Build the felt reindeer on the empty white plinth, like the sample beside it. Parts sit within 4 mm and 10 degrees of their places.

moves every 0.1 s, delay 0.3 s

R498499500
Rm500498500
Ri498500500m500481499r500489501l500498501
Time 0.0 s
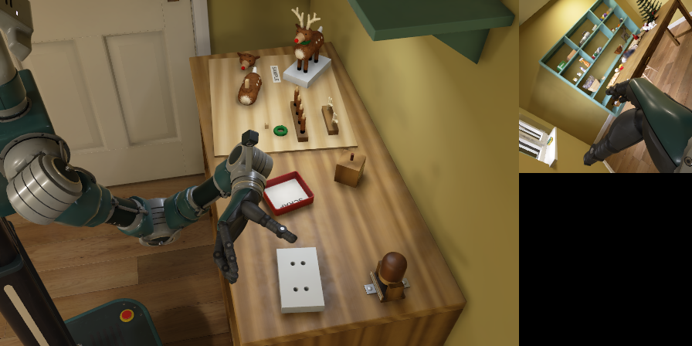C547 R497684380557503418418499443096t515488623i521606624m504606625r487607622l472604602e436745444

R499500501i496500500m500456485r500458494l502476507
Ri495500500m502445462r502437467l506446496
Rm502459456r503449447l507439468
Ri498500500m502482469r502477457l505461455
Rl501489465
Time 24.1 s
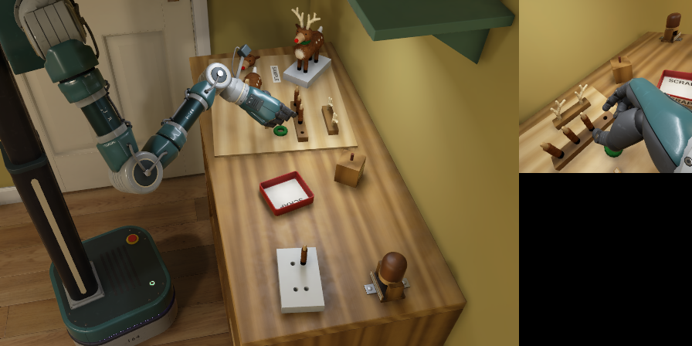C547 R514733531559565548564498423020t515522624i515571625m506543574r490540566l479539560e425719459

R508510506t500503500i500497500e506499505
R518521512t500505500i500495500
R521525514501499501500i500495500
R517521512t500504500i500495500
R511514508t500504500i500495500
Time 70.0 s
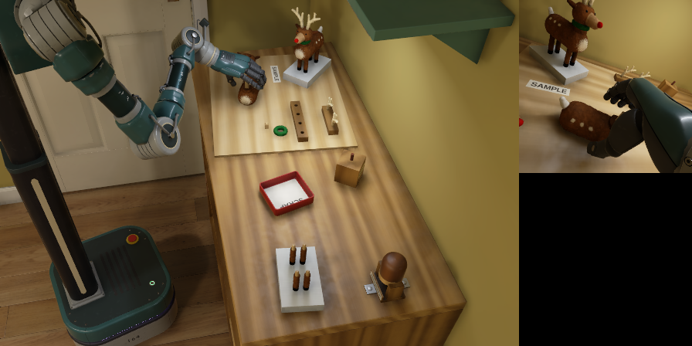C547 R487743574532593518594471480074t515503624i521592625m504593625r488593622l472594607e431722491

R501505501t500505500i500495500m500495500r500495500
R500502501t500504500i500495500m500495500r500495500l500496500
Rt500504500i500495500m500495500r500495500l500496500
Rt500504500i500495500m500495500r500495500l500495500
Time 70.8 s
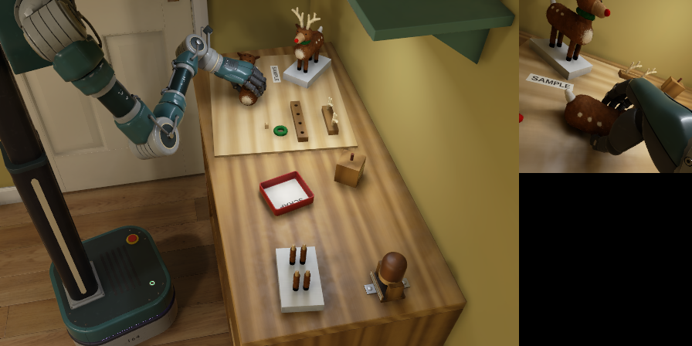C547 R489748575532593518594472480052t515513624i521580625m504581625r488580622l472580609e431723491

Rt500511499i500497500m500499500r499500500
Rt500514498i500495499m501497499
Ri500494499r501499500
Ri500492499m500495500r501498500l500498500
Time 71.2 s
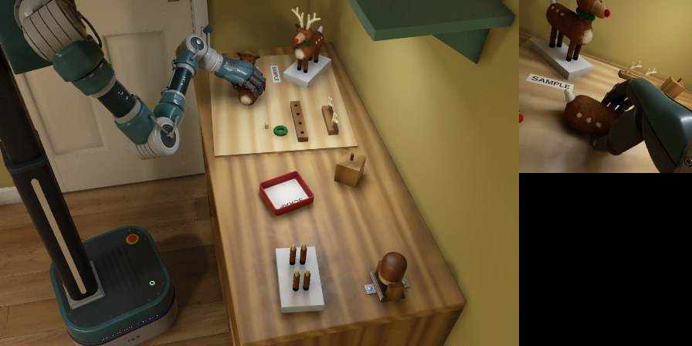C547 R489747575532593518594472480051t515513625i521578626m503580625r487578622l472577609e431723491

Rm500496500
Rt500512499
R499494499
R500484496
R503474487501499500500
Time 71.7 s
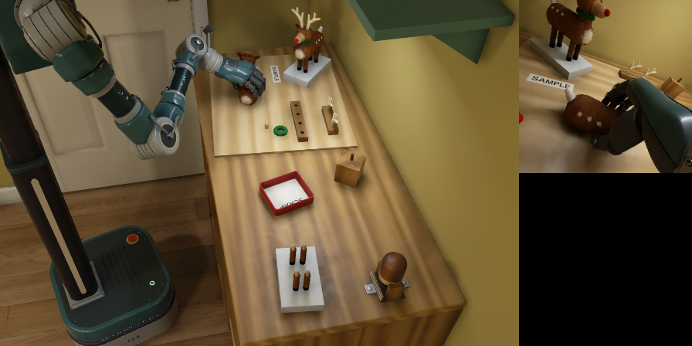C547 R489747575532593518594471480049t515514624i521578625m504579625r488579622l472575609e431723491

R507467475e512493477
R510467463501498502500e514490467
R513468456500498503500e513488461
R514473452500498504500e510486457
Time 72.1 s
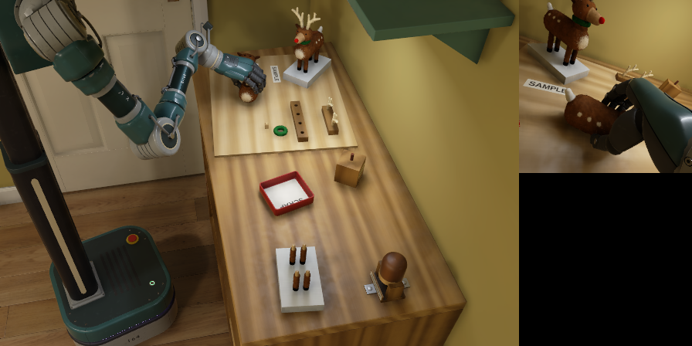C547 R490741572532593519594472481049t515514624i521578625m504579625r488579622l472575609e433721487

R514475450500498504500e508484455
R514479449501497505500e506482453
R515482449501497505500e503479451
R515484448501497505500e500475450
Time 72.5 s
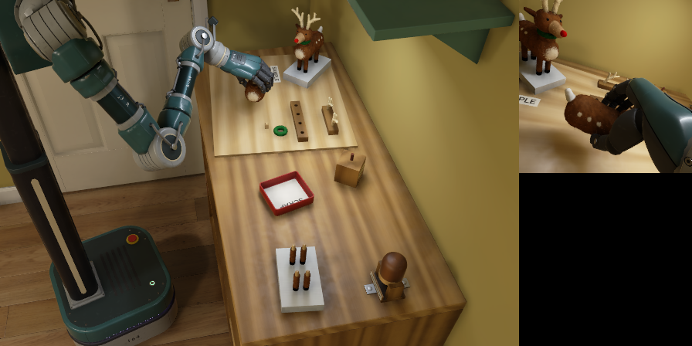C547 R495729554527594520596476483049t515514624i521578625m504579625r488579622l472575609e437716470

R514487447500498505500e497472450
R513490446500498505500
R513491446500497505500
R513492445500497504500
